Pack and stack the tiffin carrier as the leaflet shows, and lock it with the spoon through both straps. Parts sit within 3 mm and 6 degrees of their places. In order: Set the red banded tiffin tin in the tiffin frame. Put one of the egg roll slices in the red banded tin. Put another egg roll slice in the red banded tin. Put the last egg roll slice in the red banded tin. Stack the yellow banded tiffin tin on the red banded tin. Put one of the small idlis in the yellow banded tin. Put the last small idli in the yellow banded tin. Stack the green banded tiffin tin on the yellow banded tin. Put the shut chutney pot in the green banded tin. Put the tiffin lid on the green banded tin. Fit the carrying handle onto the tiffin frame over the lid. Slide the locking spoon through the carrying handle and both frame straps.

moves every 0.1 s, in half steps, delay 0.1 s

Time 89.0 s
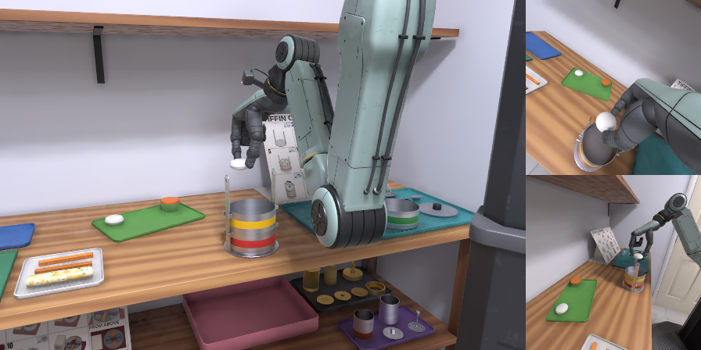C515 R489551485486599492451500587022t520527648i520584650m508553581r486550571e533557407

R502500499
hold
hold
hold
R500522500t500504500i500494499
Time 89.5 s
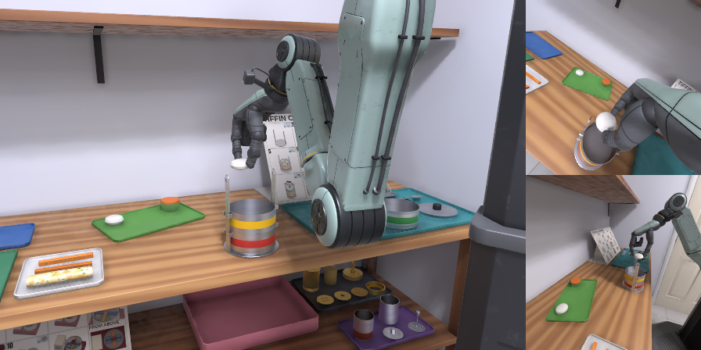C515 R489551485486599491450501587022t520527648i520584650m508553581r486550571e533557408

R502548499
R502572499
R502588499501500502500
R501584497
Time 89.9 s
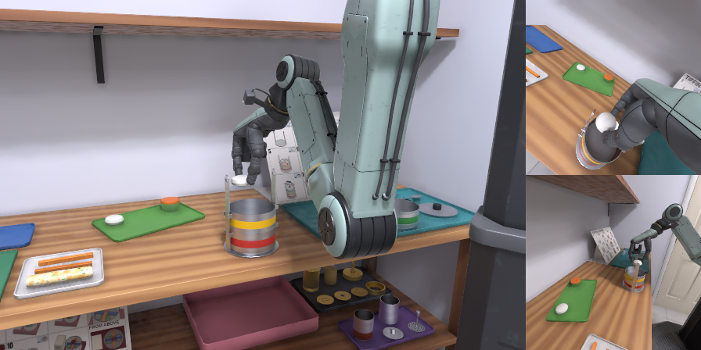C515 R490563485486599491450501587023t520527649i520584650m508553580r486550571e535558401

R500570500
R500556500
R500548500
R500540500
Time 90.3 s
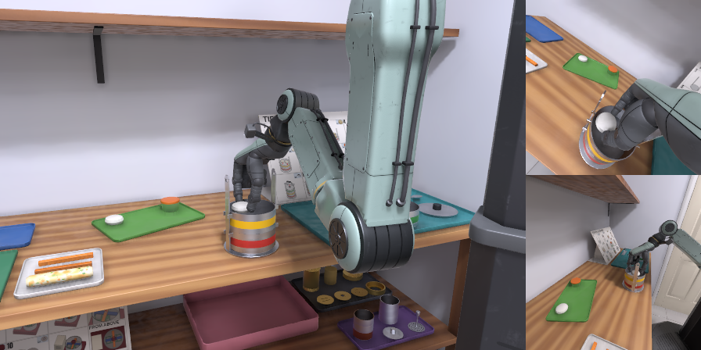C515 R490578485486599491450501587023t520527649i520584650m508553580r486550571e538558391

R500534500
R500526500
R500518500
hold
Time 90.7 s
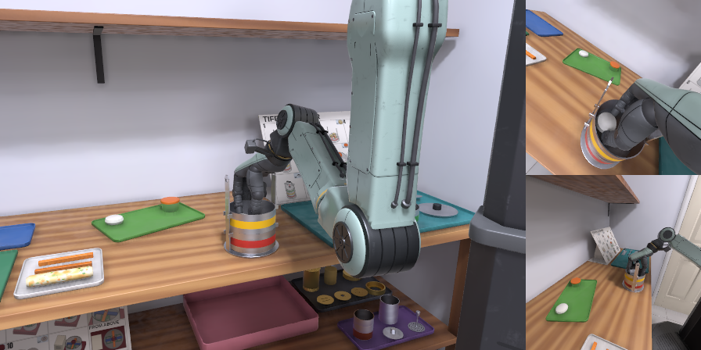C515 R490585485486599491450500587023t520527649i520584650m508553580r486550571e539558388

hold
hold
Rt500503499i500497499
R500500500t500501500i500499500
Rt500499500i500501500
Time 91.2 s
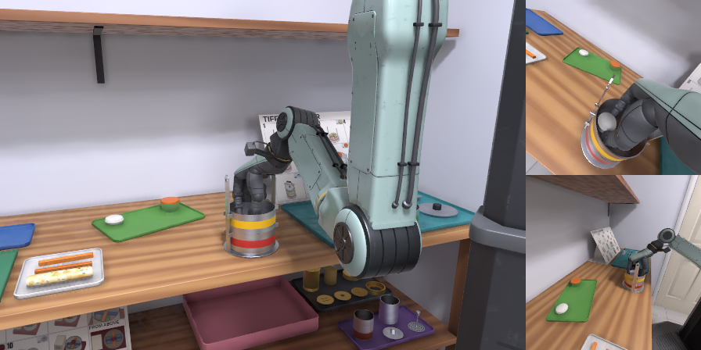C515 R490586485486599491450500587023t520526649i520584650m508553580r486550571e539558387

Rt500499500i500501500
Rt500499500i500501500
Rt500499500i500501500
Rt500497500i499503500
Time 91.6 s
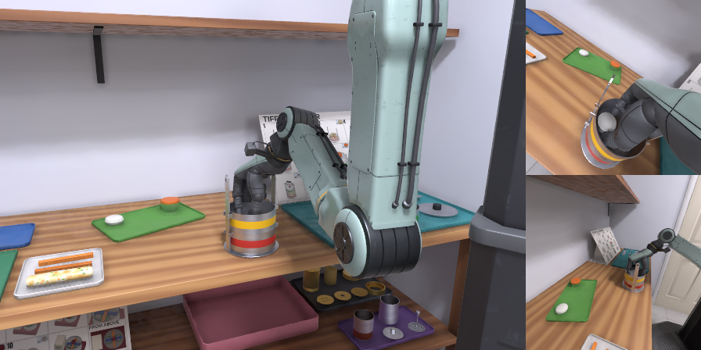C515 R490586485486599491450500587026t519525649i520585650m508553580r486550571e539558387

hold
Rt500499500i500502500m500499504r500499504
Rt500501500m500499506r500499506
Rm500499506
Ri500499500m500500503r500499504
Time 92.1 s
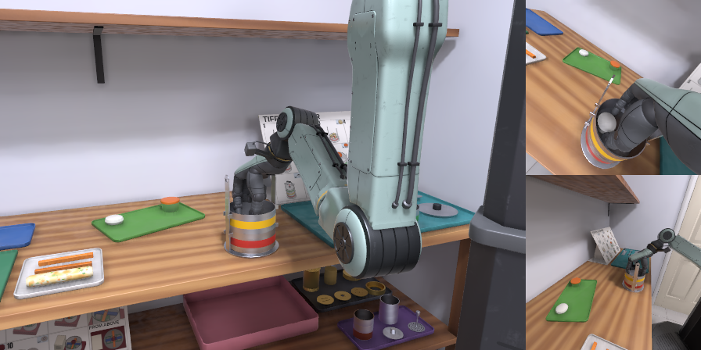C515 R490586485486599491450500587029t519523649i519588650m508553582r486549573e539558387

Rt500501500m500500503
Rr500500502
Rm500500502r500500501
R500488500r500500501
R500464500
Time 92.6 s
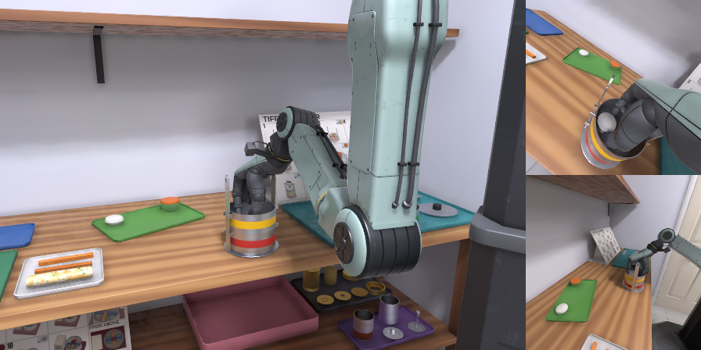C515 R490586485486599491450500587026t520524649i520588650m508552588r486549579e539558387

R494446505502498499500m500501501
R479438516505494496500
R460444532510488493500
R439460550516480491500
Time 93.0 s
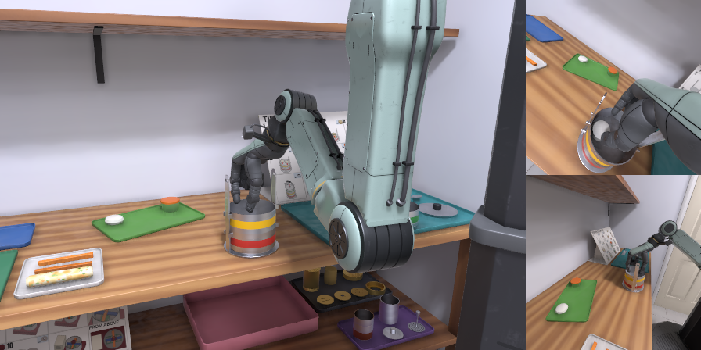C515 R488575486487599493448499586027t520524649i520588650m508552589r486548580e537558393

R423478557519476489500
R415490559522476490500
R410502554523474492500
R407512547523474494500
